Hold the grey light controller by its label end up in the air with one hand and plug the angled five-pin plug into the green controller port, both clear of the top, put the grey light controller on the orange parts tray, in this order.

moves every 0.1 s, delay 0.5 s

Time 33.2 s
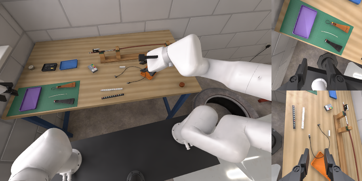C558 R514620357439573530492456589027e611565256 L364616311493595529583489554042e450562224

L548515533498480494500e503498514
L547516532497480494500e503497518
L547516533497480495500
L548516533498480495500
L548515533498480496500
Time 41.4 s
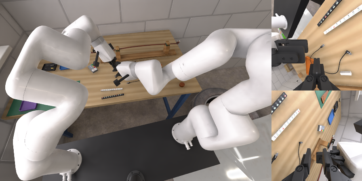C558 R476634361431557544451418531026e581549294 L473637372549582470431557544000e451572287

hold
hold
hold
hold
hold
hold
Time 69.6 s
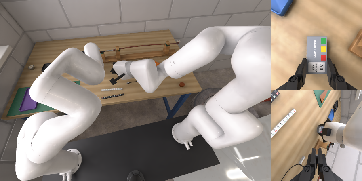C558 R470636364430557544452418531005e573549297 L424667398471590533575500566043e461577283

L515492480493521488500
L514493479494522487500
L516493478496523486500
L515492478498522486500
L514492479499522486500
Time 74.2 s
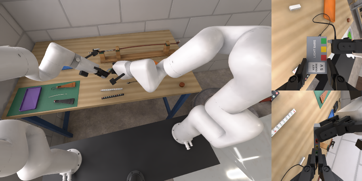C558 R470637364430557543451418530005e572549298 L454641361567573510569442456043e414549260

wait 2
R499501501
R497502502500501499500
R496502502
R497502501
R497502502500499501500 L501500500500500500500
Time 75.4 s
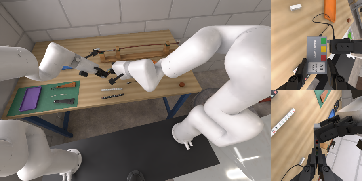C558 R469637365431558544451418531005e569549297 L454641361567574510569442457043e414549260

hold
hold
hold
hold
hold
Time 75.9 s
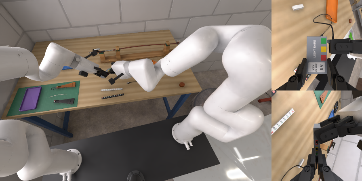C558 R468638366430557542451418530005e570550301 L453642362566574511571443458043e414549260

hold
hold
hold
hold
hold
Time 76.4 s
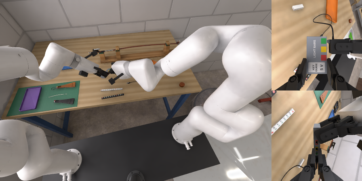C558 R468638366430557542451418530005e570550301 L453642362566574511571443458043e414549260

hold
hold
hold
hold
hold
R496502502499498500500
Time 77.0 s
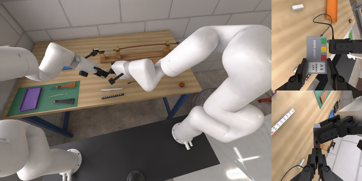C558 R468638366430557542451418530005e570550301 L453642362566574511571443458043e414549260

R494505504498497500500
R492507506498497501500
R493507505498498501500
R495505504
R498503501
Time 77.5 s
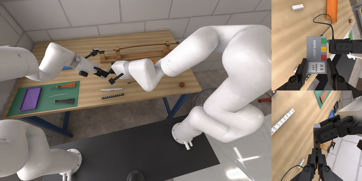C558 R468638366430557542451418530005e570550301 L453642362566574511571443458043e414549260

R501499498501502499500
R504495496502504498500
R506491494503504499500e487492466 L508496496
R506494494502503499500
R504497495
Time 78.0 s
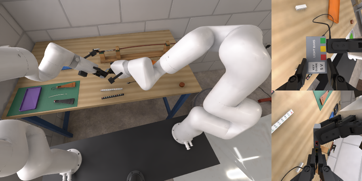C558 R465640367428557539451418530005e571552308 L452642362565575512572444460043e414549260

R501499497501500499500
R500500499
hold
hold
hold
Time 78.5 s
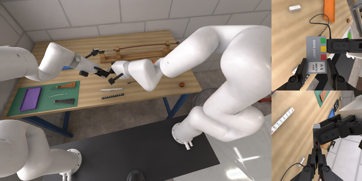C558 R468638366431557545451418531005e567549297 L455641361568573510569442456043e414549260

hold
hold
hold
hold
hold
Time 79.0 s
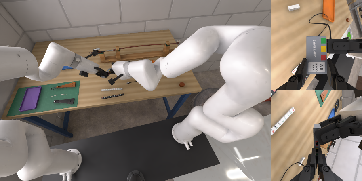C558 R469638365432558545451418530005e566549294 L455641361568573509568442456043e414549260

hold
hold
hold
hold
hold
hold
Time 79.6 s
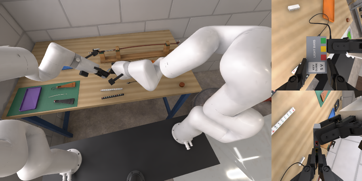C558 R469638365432558545451418530005e566549294 L455641361568573509568442456043e414549260

hold
hold
R499499499500500500520
hold
hold
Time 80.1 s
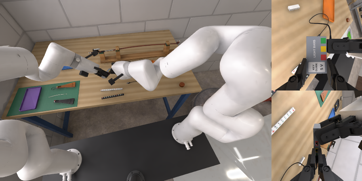C558 R469638365432558545451418530005e566549294 L455641361568573509568442456043e414549260

hold
R502499501
R504495498500500501500
R508494495500500500500
R514492492
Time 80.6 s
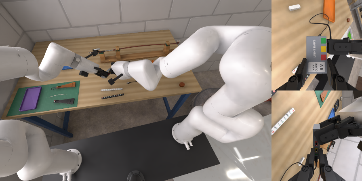C558 R468638365431558545451418530017e565549293 L454641361567573510569442456043e414549260

R521487491
R530484492 L504500502501500501500
R539486496 L515501506502500503500
R546490504 L529503512504501505500
R550493510 L543504517506501508500
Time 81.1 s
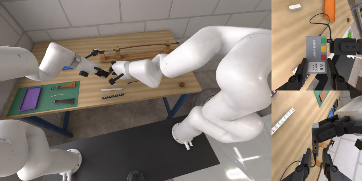C558 R470636364431557545451418530026e561549287 L455641361567573510569442457043e414549260

R552495512 L549504520507501510500e525505511
R552495513 L553504521508501510500
R553495513e507497513 L553505522508501510500
R553495513e510496516 L553505521508501510500
R553495513e509496518 L553505522508501510500
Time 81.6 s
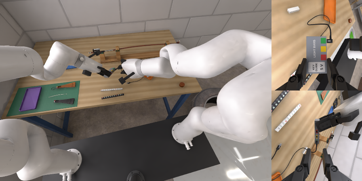C558 R486629361432557545451418530026e560551272 L460642364565575511571446455043e417549262

R553495513e507497521 L553505521508501510500
R552495513499500500540e508497523 L553505522507501510500
R553494513499500500540e512497524 L554504521507501510500
R549495512500500500540e515498523 L553504522507501510500
R541496510500500500540 L552504521507501510500
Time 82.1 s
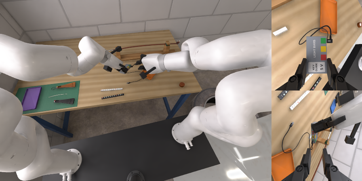C558 R512627367432557545451418530026e561550275 L486644374551584519577465448043e433554268

R528497507500500500538 L547506521507501509500
R515498505 L539512516506502508500
L527517511504501506500
L512520506
L503516503
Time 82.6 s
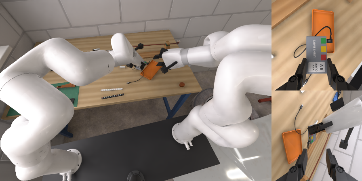C558 R538624373431557545451418530052e566548285 L512647384536589528581485443043e453565274

L498509502
hold
L500500500
hold
hold
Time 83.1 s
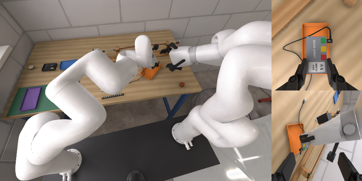C558 R545623375431557545451418530089e570548289 L530653391526590534581500441043e466580279

hold
hold
hold
hold
hold
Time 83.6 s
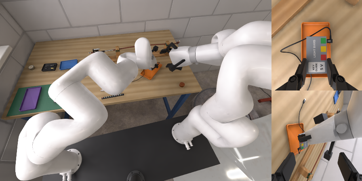C558 R545623375431557545451418530089e570548289 L530656392526590535581499441043e467581279

hold
hold
hold
hold
hold
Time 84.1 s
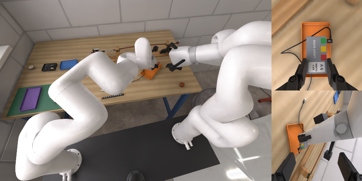C558 R545623375431557545451418530089e570548289 L529656392526590535581499441043e467581279

hold
hold
hold
hold
hold
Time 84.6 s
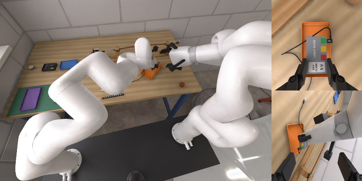C558 R545623375431557545451418530089e570548289 L529656392526590535581499441043e467581279

hold
hold
hold
hold
hold
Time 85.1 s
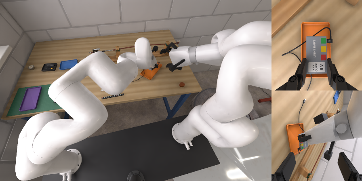C558 R545623375431557545451418530089e570548289 L529656392526590535581499441043e467581279

hold
hold
hold
hold
hold
hold
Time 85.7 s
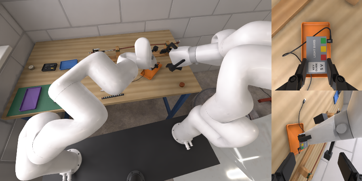C558 R545623375431557545451418530089e570548289 L529656392526590535581499441043e467581279

hold
hold
hold
hold
hold
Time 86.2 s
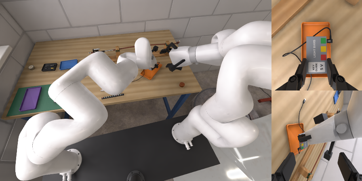C558 R545623375431557545451418530089e570548289 L529656392526590535581499441043e467581279

hold
hold
hold
hold
hold
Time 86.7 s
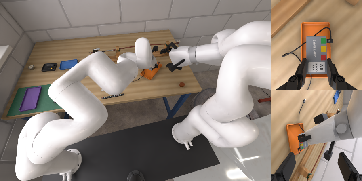C558 R545623375431557545451418530089e570548289 L529656392526590535581499441043e467581279

hold
hold
hold
hold
hold
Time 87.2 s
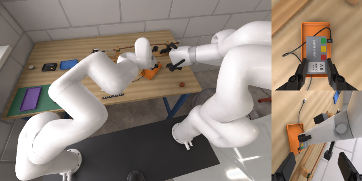C558 R545623375431557545451418530089e570548289 L529656392526590535581499441043e467581279

hold
hold
hold
hold
hold
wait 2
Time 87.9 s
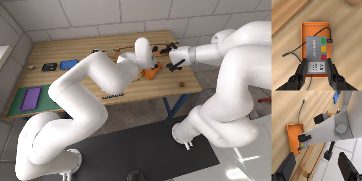C558 R545623375431557545451418530089e570548289 L529656392526590535581499441043e467581279

hold
hold
hold
hold
hold
hold
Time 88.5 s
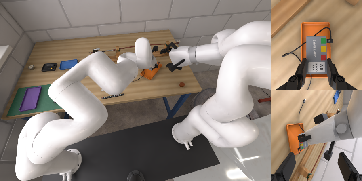C558 R545623375431557545451418530089e570548289 L529656392526590535581499441043e467581279

hold
hold
hold
hold
hold
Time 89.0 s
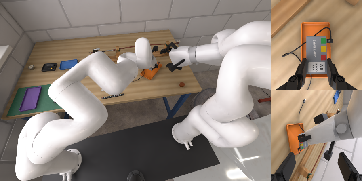C558 R545623375431557545451418530089e570548289 L529656392526590535581499441043e467581279

hold
hold
hold
hold
hold
hold
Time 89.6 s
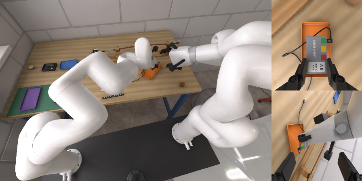C558 R545623375431557545451418530089e570548289 L529656392526590535581499441043e467581279

hold
hold
L499506498
L498513496
L497521495e499500501
L497523495500501499500e499501502
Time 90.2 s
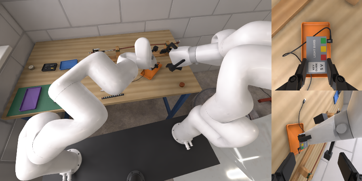C558 R545623375431557545451418530089e570548289 L529656392526590535581499441043e467581279

L497520497e501503502
L498517498e502504502
L501512499e502504502
L500509500e501503502
hold
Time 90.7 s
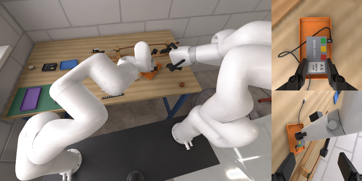C558 R545623375431557545451418530089e570548289 L529662390526590534581499441043e467581279

hold
hold
hold
L499501500500499500511
hold
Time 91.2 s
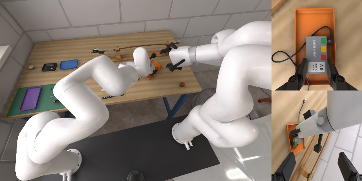C558 R545623375431557545451418530089e570548289 L528668390527590535580499440043e467583280

hold
hold
hold
L500497500
L500492500
L500483499
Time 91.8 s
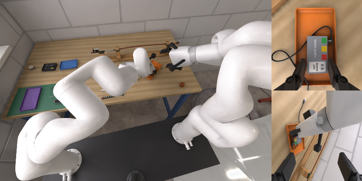C558 R545623375431557545451418530089e570548289 L528668390527590535581499441054e467583280

L499476498
L497469495
L495464493500500500535
L494464493
L495470494
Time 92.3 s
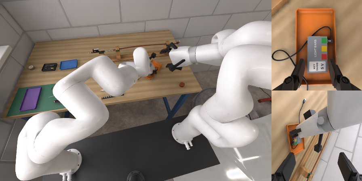C558 R545623375431557545451418530089e570548289 L528667390527590535581499441054e467582280

L496482496499500501500
hold
L501498499
hold
hold
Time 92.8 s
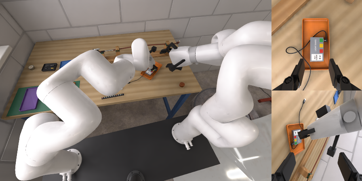C558 R545623375431557545451418530089e570548289 L526650387528589535581499441054e463573274

hold
hold
hold
hold
hold
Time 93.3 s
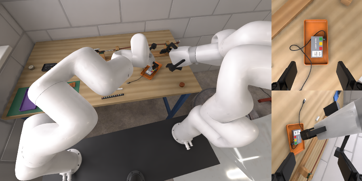C558 R545623375431557545451418530089e570548289 L525647386527590535581499441089e463573273

hold
hold
hold
hold
hold
hold
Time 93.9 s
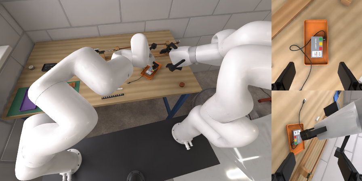C558 R545623375431557545451418530089e570548289 L525647386527590535581499441089e463573273

hold
hold
hold
hold
hold
hold
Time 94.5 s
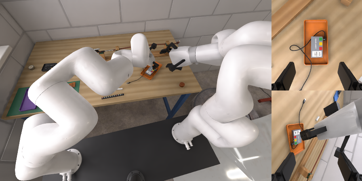C558 R545623375431557545451418530089e570548289 L525647386527590535581499441089e463573273

hold
hold
hold
hold
hold
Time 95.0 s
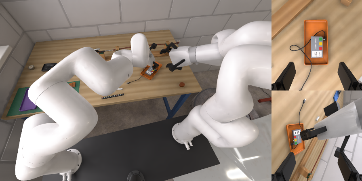C558 R545623375431557545451418530089e570548289 L525647386527590535581499441089e463573273

hold
hold
hold
hold
hold
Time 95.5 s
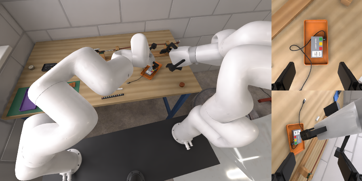C558 R545623375431557545451418530089e570548289 L525647386527590535581499441089e463573273

done
